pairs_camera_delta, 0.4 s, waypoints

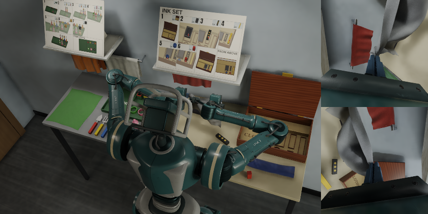R 295 -23 1607, 40 -21 89, 12 -96 -27, 2. L 135 -59 1671, 41 -20 89, -12 96 26, 3. Base. Camera 1512, -15 -65 -75

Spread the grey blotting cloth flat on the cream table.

R: position x=-2 y=-2 z=-3 rotation rx=+0.6 ry=+0.4 rz=-0.4 grip=-2 | L: position x=-3 y=-2 z=-2 rotation rx=+0.7 ry=+0.0 rz=-0.3 grip=+2 | base forward=+0 left=+0 turn_left=+0.0
